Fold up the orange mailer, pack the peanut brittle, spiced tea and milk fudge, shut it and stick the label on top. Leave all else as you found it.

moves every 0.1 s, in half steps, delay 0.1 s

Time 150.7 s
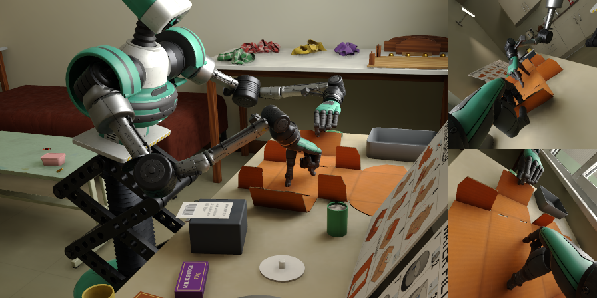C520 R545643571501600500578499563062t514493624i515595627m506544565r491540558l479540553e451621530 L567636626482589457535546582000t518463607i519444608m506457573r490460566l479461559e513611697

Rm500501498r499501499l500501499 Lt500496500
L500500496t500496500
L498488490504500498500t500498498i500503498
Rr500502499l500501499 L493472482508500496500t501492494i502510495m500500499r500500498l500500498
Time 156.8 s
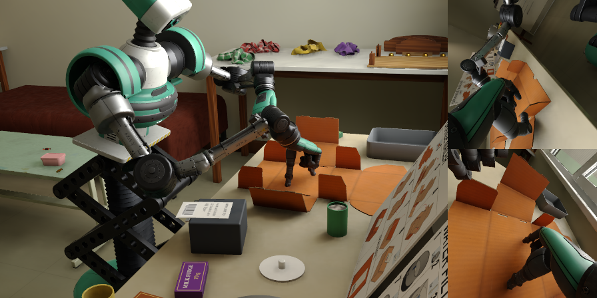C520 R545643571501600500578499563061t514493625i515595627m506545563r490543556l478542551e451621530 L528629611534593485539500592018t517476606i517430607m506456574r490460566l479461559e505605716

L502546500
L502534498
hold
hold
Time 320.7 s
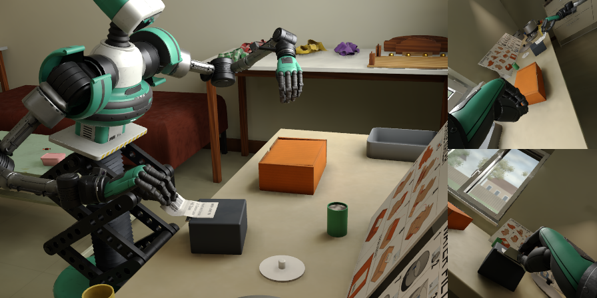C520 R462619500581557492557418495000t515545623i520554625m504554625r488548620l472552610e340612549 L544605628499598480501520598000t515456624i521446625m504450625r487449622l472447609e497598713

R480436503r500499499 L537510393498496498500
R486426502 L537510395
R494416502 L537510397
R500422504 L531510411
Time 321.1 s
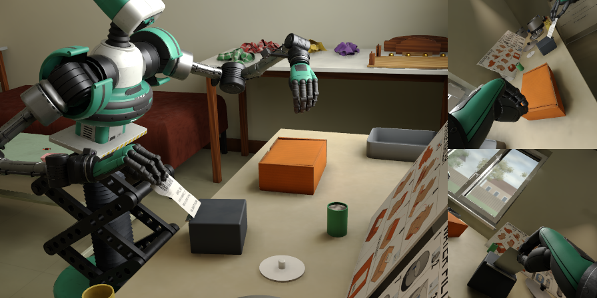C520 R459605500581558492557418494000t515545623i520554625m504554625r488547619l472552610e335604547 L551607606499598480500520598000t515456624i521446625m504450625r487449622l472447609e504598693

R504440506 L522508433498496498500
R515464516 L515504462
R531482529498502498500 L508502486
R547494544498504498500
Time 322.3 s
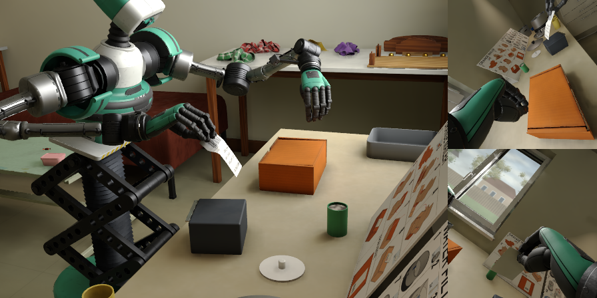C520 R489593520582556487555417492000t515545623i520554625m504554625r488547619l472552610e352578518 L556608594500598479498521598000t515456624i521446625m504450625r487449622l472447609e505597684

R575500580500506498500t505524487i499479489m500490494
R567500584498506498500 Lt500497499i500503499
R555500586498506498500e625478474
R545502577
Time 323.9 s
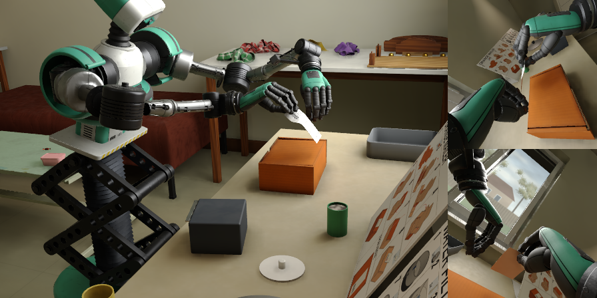C520 R540596574582551475549414485000t515544623i521553625m503554624r488547619l472552610e439574521 L556608594500598479498521598000t515456624i521446625m504450625r487449622l472447609e505596684

Rt504524488i498479489m502490494
hold
hold
R492510502e496518496
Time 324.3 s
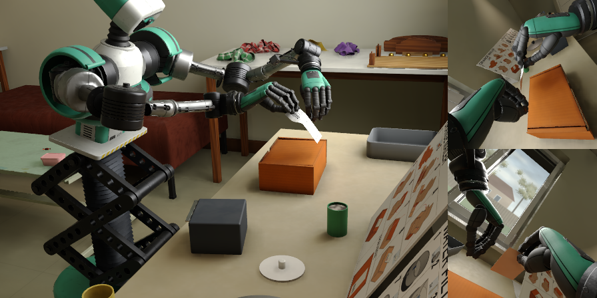C520 R540596574582551475549414485000t515544623i521553625m504554624r488547619l472552610e439574521 L556608594500598479498521598000t515456624i521446625m504450625r487449622l472447609e505596684

R486522504e492536496
R484534505
R486536504
R488540504
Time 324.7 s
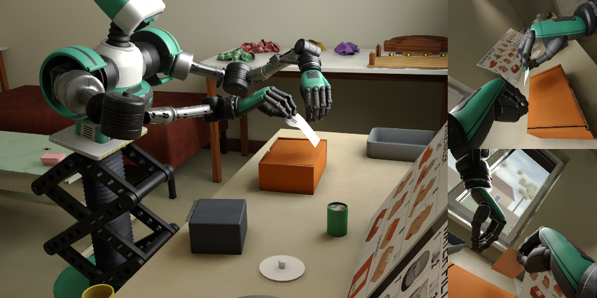C520 R538600575582551475549414485000t515544623i521553625m504554624r488547619l472552610e438580521 L556608594500598479498521598000t515456624i521446625m504450625r487449622l472447609e505597684

R490538502
R488534504
R482530507 L498500498
R480526507 L493502484
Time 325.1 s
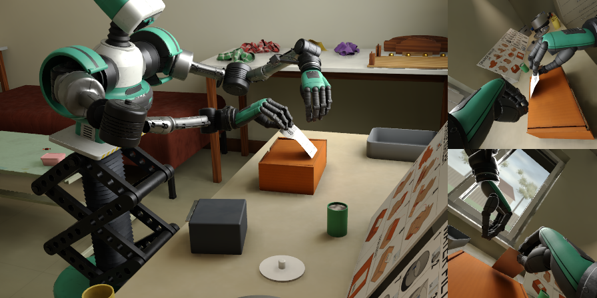C520 R535609576582551475549414485000t515544623i521553625m504554624r488547619l472552610e437585521 L556608594500598479498521598000t515456624i521446625m504450625r487449622l472447609e505597684

R480526507 L487506466
R484528505 L484510452
R486530504e500510502 L482512445
R488526504e502506502 L480514441
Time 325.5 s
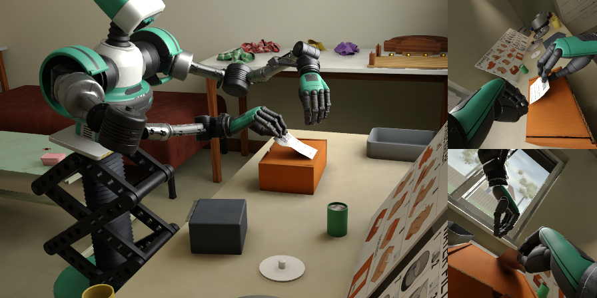C520 R532614577582551475549414485000t515544623i521553625m504554624r488547619l472552610e437587522 L554610588500598479498521598000t515456624i521446625m504450625r487449622l472447609e505597680

R490522504 L478516443
R492522502 L480524449
R494522502 L485532456
R496518502 L491538470
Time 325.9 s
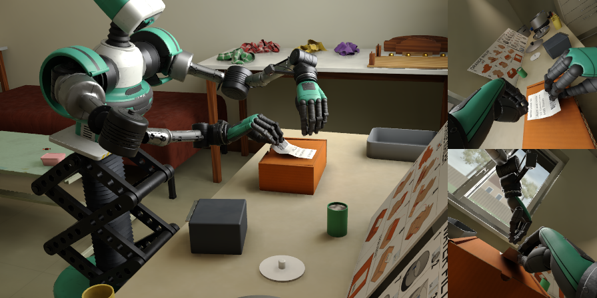C520 R530620577582551475549414485000t515544623i521553625m504554624r488547619l472552610e437590522 L549615575500598479498521598000t515456624i521446625m504450625r487449622l472447609e504599671

R496516500 L493536484
L496530494
R498506500 L498526498
L500520500
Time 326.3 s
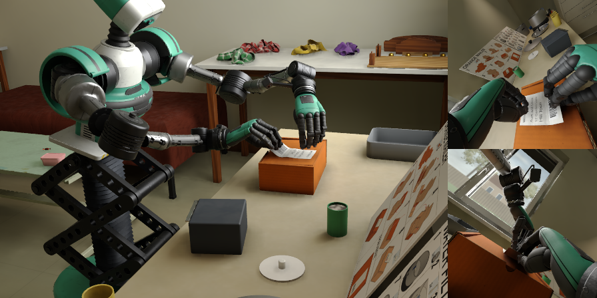C520 R529622578582551475549414486000t515544623i521553625m504554623r488550620l472552610e437591523 L548621572500598479498521598000t515456624i521446625m504450625r487449622l472447609e503601670

Rt504524489m500491495r501497498 L502518500e500500504
L502510500
L500508500t501492497i500505498m501502498
Lt502480491i499512495m501506497
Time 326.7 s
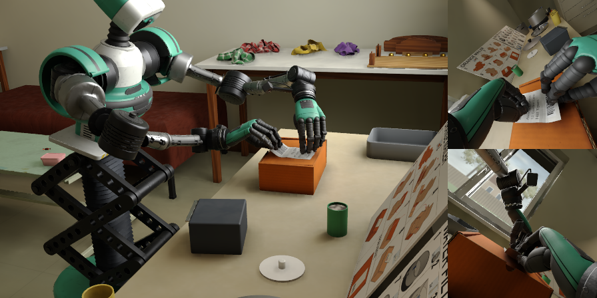C520 R529622578582551475549414485000t515543623i521553625m503553623r488550620l472552610e437591523 L548624572500598479498521598000t515456624i521446625m504450625r487449622l472447609e503601671

Lt504469483i499518492m501509495
Lt504469483i498518491
L500508500
L500510500
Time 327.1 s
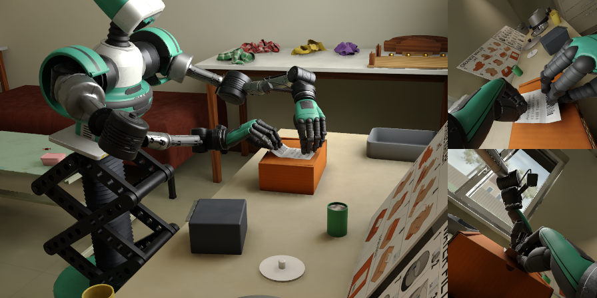C520 R529622578582551475549414485000t515543623i521553625m503553623r488550620l472552610e437591523 L548624572500598479498521598000t515451622i521446625m504451624r487449622l472447609e503601671

Lt504475485i495517492
Lt503485490i495510496
hold
Li496509495
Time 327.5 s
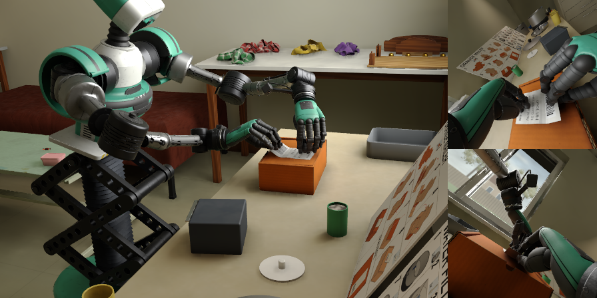C520 R529622578582551475549414485000t515543623i521553625m503553623r488550620l472552610e437591523 L548624571501598478498522598000t515439617i523454622m504453623r487449622l472447609e503602671

Rt502518492i499484492m501494497 L502508502t506485490i499513493m501506497
Rt501506498i500494498m501498499r500499500 Lt507483488i500513493m501506497
Rt500499500i500501500m500501500r500501500l500501500 Lt506488493i500508496m501502499
Rt500499500i500501500r500502500l500502500 Lt503497499i500503498m500500501
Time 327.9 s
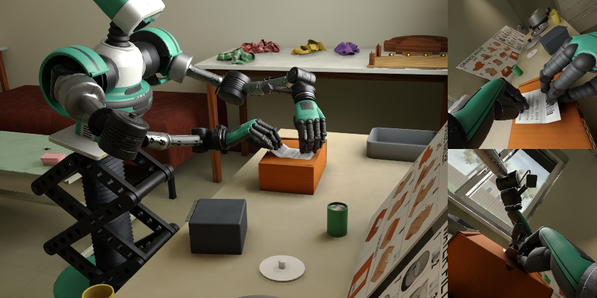C520 R529622578582551475549414485000t515543623i521553625m504553623r488550620l472552610e437591523 L548625572501598479498521598000t513440617i521454622m504455621r487449622l472447609e503602671

Rt500498500i500502500m499502500r500502500l500503500 Lt502505504i501499500m500498502
Rt500498500i500502500m500503500r500503500l500503500 Lt500513507i501494501m499495503
Rt500494500i500505500m500505500r500507500l500506500 Lt499516508i501493501m499494503
Rt500492500i500505500m500504501r500508501l500508500
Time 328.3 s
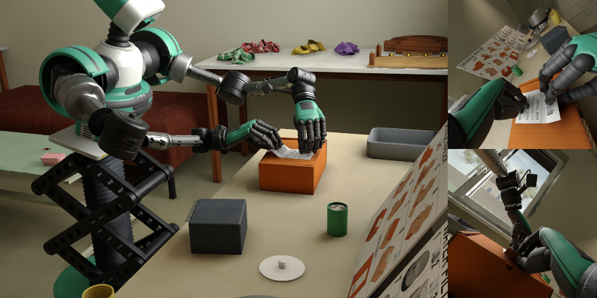C520 R529622578582551475549414485001t515540624i521556625m503556624r488553620l472555610e437591523 L548625572501598479498521598000t514440618i522451622m504455621r487449622l472447609e503602671

Rt500491500m500503501r499507501l500507500 Lt499515506
Rt500492501i500502500m501502501l500505500 Lt498515505i501497502
Ri500501500r499502501 Li502497502
R500500500t500494502i500501500 L500506500i502497502
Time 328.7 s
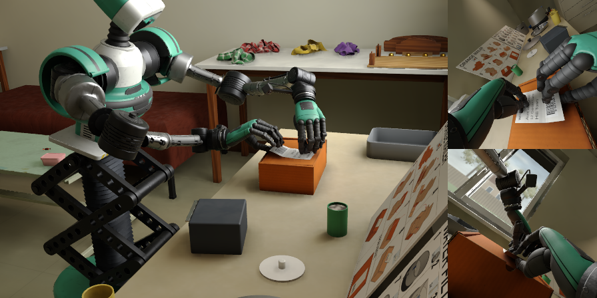C520 R529622578582551475549414485011t515534623i521560625m503560624r488561621l472563610e437591523 L548625572501598479498521598000t514440619i523450622m504454621r487449622l472447609e503602671

R500498500t500494501 Lt497514504i502497502
R500496500t500495501 L500508500
R500494500 Lt496514504
R498492500 L500510500i502496502
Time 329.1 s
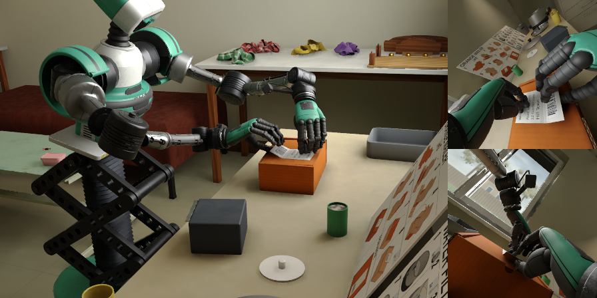C520 R529621578582551475549414485016t515530625i521561625m504561625r487562622l472564610e437591523 L548625572501598479498521598000t515441619i524451622m504455621r487449622l472447609e503602671

R498492500t500499500
Rt500502500 Lt495513504
Rt499503500 L498510502i502495503
Rt499504500 Li503495503
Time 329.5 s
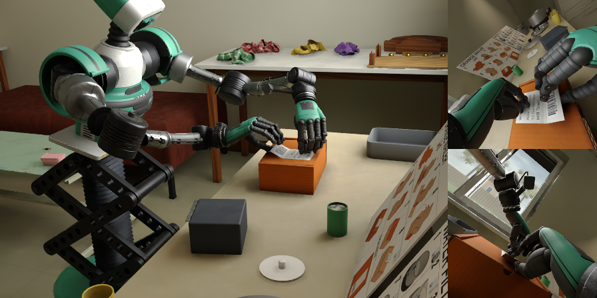C520 R529620578582551475549414485018t515527625i521561625m504561625r487562622l472564610e436590522 L548625572501598478498522598000t515442618i524452623m504455621r487449622l472447609e503602671

Rt499504499
R498498500t500504499 Lt494513504
R492498502t500504499
R482498507
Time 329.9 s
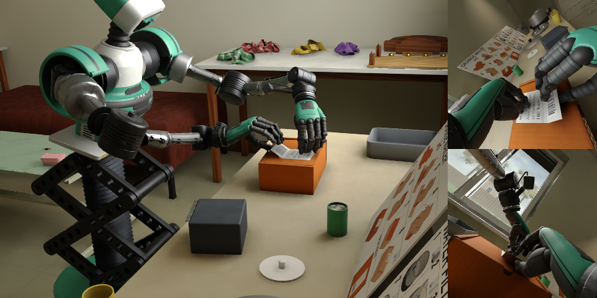C520 R529620578582551475549414485015t515531625i521561625m504561625r487562622l472564610e436590522 L548625572501598478498522598000t515443618i525452623m504456621r487449622l472447609e503602671

R476498509t500504499
R476498509t501505499
R474496511
R472496513t501505498e498496496
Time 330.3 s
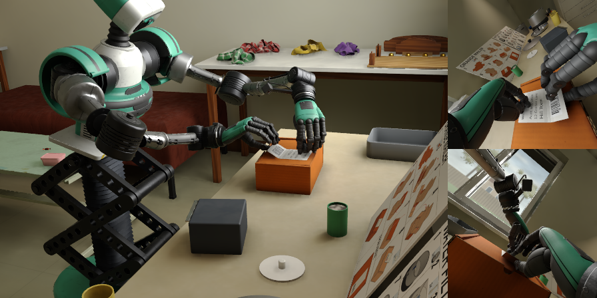C520 R526620578582551475549414485015t514531625i521561625m504561625r487562622l472564610e435591522 L548625572500598478499522598000t515443618i525451624m504456621r487449622l472447609e503602671

R464492511t501505498 Li502496502
R458486505
R450478488t501505498
R445472466t500503499
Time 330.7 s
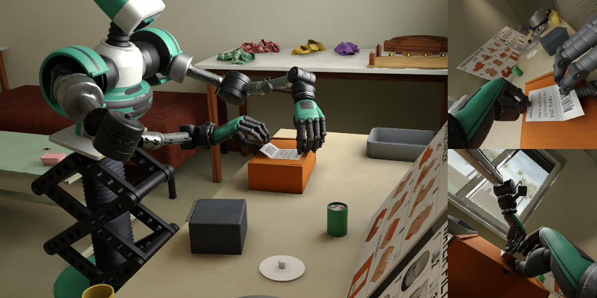C520 R519619580582551475549414485013t515533624i521561625m504561625r487562622l472564610e434591520 L548624572500598478499522598000t515444618i527450625m504456621r487449622l472447609e503602671

R444470446t499498501e430468452
R444468440e418462453
R452470450e425470462
R467478465t500499500 L502512500
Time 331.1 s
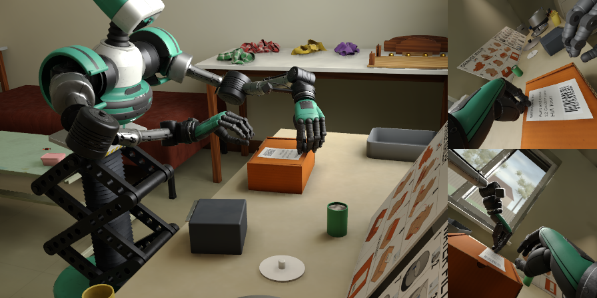C520 R507613571582551475549414485012t515534624i521561625m504561625r487562622l472564610e420585511 L548624572500598478498522598000t515444618i527450625m504456621r487449622l472447609e503602671

R483490481 L502500500
L500486500
L492480502
L480478509
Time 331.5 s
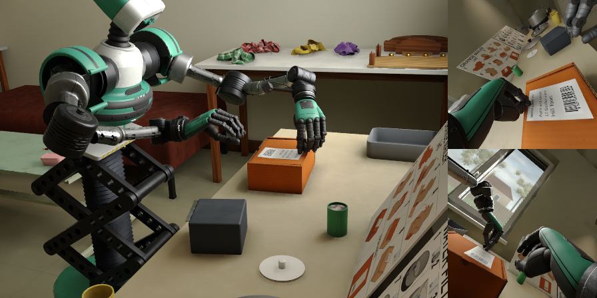C520 R503610566582551476549414485013t515533624i521561625m504561625r487562622l472564610e412583508 L548623572500598479498521598000t515444618i527448626m504456621r487449622l472447609e503601671

L464488515i500499500
L455498517
L462512513
L478520507
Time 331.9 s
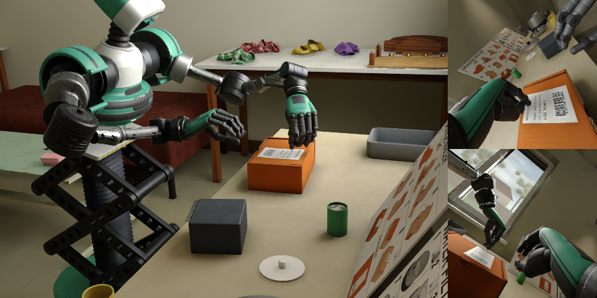C520 R502610566582551475549414485013t515533624i521561625m504561625r487562622l472564610e412583508 L541621574501598479498521598000t515444618i527448625m504456621r487449622l472447609e502604677

L492524502
L498520500
L500500500
L498484500i500499500
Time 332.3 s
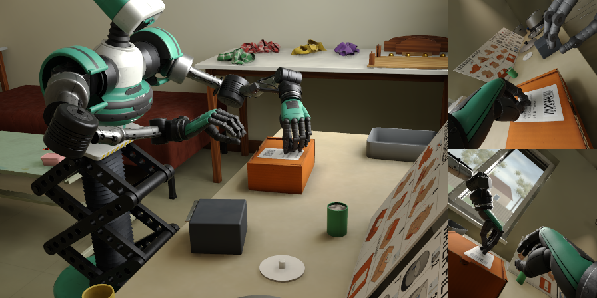C520 R502610566582551475549414485013t515533624i521561625m504561625r487562622l472564610e412583508 L539624575501598479498521598000t515444618i527448625m504456621r487449622l472447609e501606678

L492478502
L480482507
L466492513
L458500515
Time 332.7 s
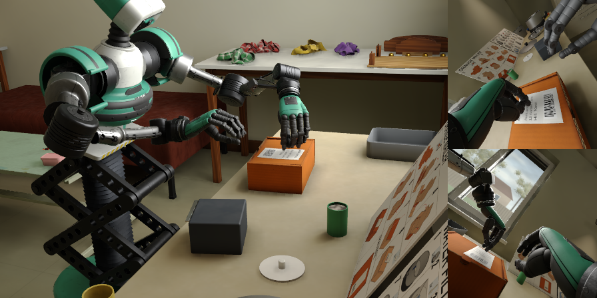C520 R503610566582551475549414485013t515533624i521561625m504561625r487562622l472564610e412583508 L536621576501598479498521598000t515444618i527448625m504456621r487449622l472447609e501606680

L468510511
L482520507
L492524502
L498524500i499500500
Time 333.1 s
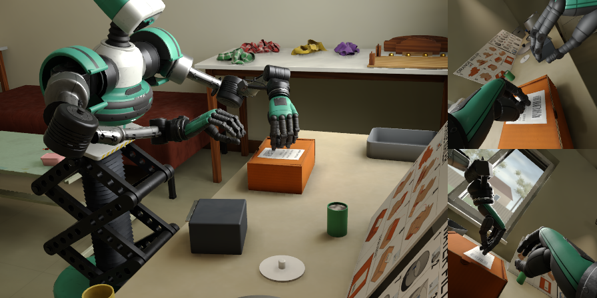C520 R502610566582551475549414485013t515533624i521561625m504561625r487562622l472564610e412583508 L531624578501598479498521598000t515445618i527448625m504456621r487449622l472447609e500609684

L500514500
hold
R502502500
Lt493511503
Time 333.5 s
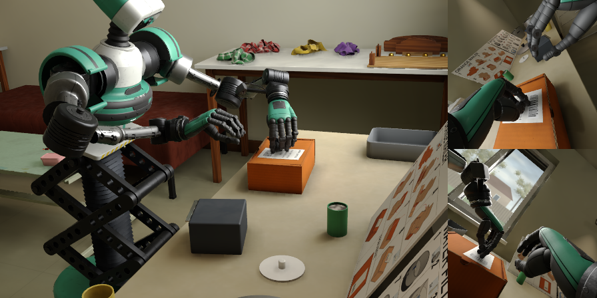C520 R502610566582551475549414485013t515533624i521561625m504561625r487562622l472564610e412582508 L530625578501598478498522598000t515445618i526448625m504456621r487449622l472447609e500609684

hold
Li501499500
hold
R502500498
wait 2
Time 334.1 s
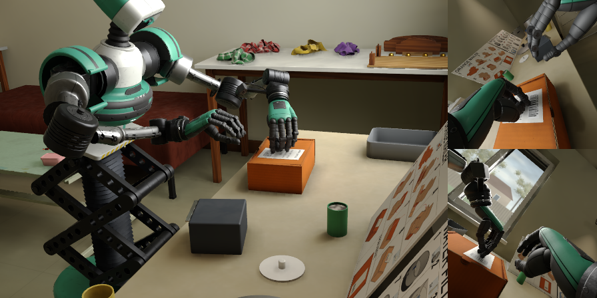C520 R502610566582551475549414485013t515533624i521561625m504561625r487562622l472564610e412583508 L530625578500598478498522598000t515445618i526448624m504456621r487449622l472447609e500609684

hold
L500494500
L496480502
L482476503
L470486507i499500500
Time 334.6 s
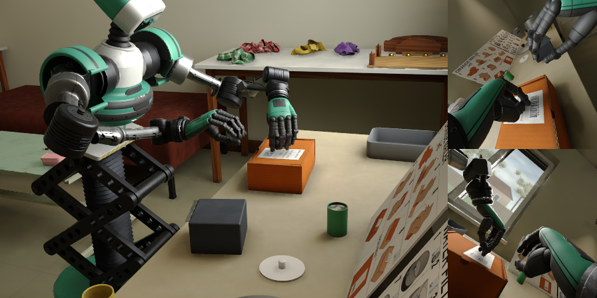C520 R503610565582551475549414485013t515533624i521561625m504561625r487562622l472564610e412583508 L529622578500598479498521598000t515445618i527448625m504456621r487449622l472447609e500608684

L468502507500498500500
L478514507e495504516
R500502500 L488524502
L496524500
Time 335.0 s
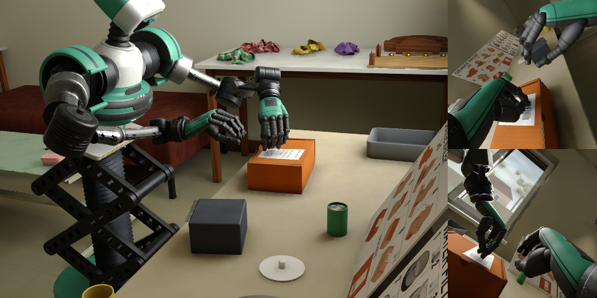C520 R503610566582551475549414485013t515533624i521561625m504561625r487562622l472564610e412582508 L524624579501598479497521598000t515446618i526448625m504456621r487449622l472447609e499609687

L500516500
L500510502
hold
R502500500 Li501500500
R502498498500498500500t500496500i500504500m500504500r500504500l501503500 L500508502i501499501m498493504l500499500
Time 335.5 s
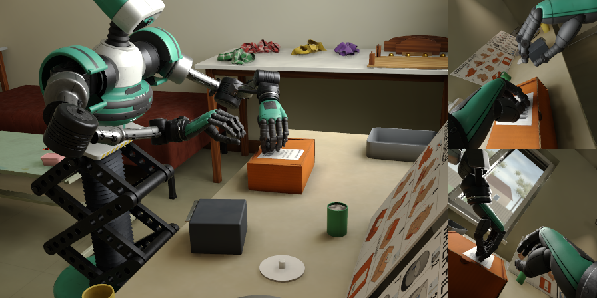C520 R502610566582551475549414485013t515533624i521561625m504561625r487562622l472564610e412583508 L524625579501598478497522598000t515446618i526448624m504456621r487449622l472447609e499610688

R509494484500494504500t500491500i500509500m500510500r500509500l501509500 L500494500t493517505i502495502m497487505r500494501l499494501
R515488465500488508500t500486500i500514500m500514500r500513500l500514500 L500474502t493530505i501483502m498475505r500489500l498484501
R512478446500480512500r500511500l500511500 L500450504502500500500t494536504i501480501m498469505r500478501l500477500
R504472434502474514500 L500436512t495530502i500481500m499480502r500485500
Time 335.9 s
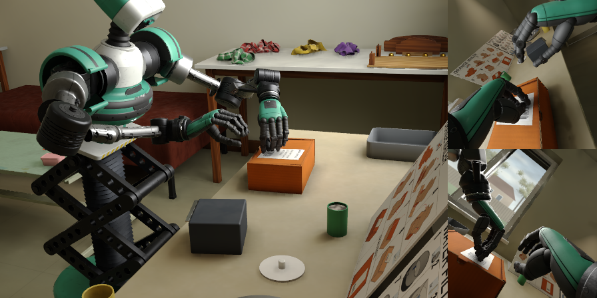C520 R505609562582554479552416487029t515525624i521569625m504569625r487570622l473572610e407580507 L524623579500598479497521598000t513455621i527443626m502447624r487444622l471441610e499609687

R502470430503474516500 L503442528500498500500t500515500i499489499m501488500r501491499
R508472430503474516500 L508454548500496500500t502506500i498495499r500493499l501496500
R512472428503472518500 L514466570500494500500t503501500m502497499
R512472428503472516500 L517474584500494500500t503500501i497500500l500499500
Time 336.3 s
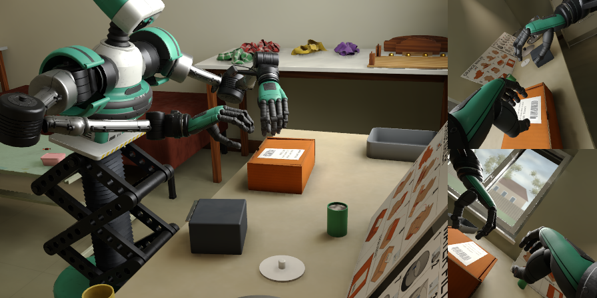C520 R506604549578563494563422497042t515518624i521575625m504575625r487576622l473578610e385573505 L525612585501598479496521598044t509484623i526424626m502424626r488428622l472423609e501605690

R508474446502478512500e472480505 L513480580500494500500i497500500r500499500e491494540
R505482468500486506500e492474502 L510482566502494502500t502499501i497500500e490486554
R505486476500490504500e500474498 L510484560
R503492482500494504500e500484498 L514480570500494500500t502499500i499500500m500501500
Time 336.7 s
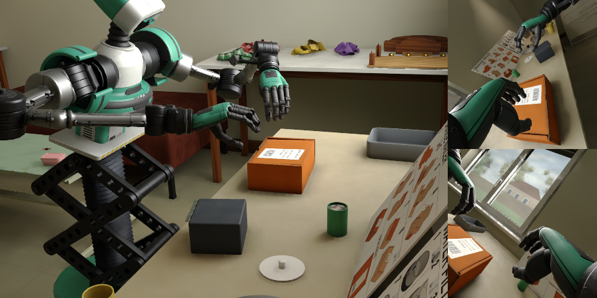C520 R508600538571570507569428507042t515518624i521575625m504575625r487576622l473578610e377568507 L528606602502598479491521597045t512483624i523424625m504423625r487424622l472422609e498602706

Re502492498 L513478584500494500500i499500500
L515478590500492500500
L515476586500494502500
L512482570502496502500t501499501
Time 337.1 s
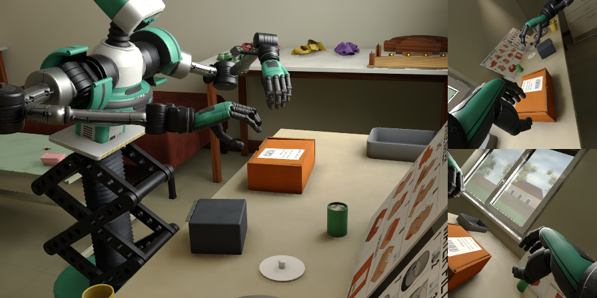C520 R508599536570571508570429508042t515518624i521575625m504575625r487576622l473578610e377567507 L531602619504598479486522597044t514483624i522424625m504424625r487424622l472422609e492598720

L510486550502496500500
L505492528
hold
R500498500 L500500502
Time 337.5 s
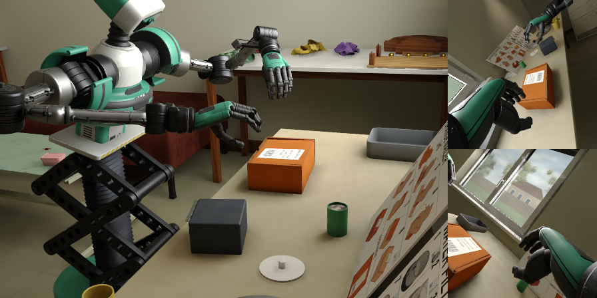C520 R508599536570571508570429508042t515518624i521575625m504575625r487576622l473578610e377567507 L533599628504598479484521596043t515482625i521424625m504424625r487424622l472422609e490595724

hold
hold
R500500500
hold
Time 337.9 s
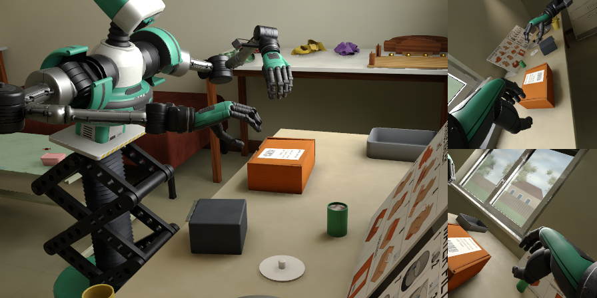C520 R508599536570571508570429508042t515518624i521575625m504575625r487576622l473578610e377567507 L533599629504598480484521597043t515482625i521424625m504424625r487424622l472422609e490595724

hold
hold
hold
hold
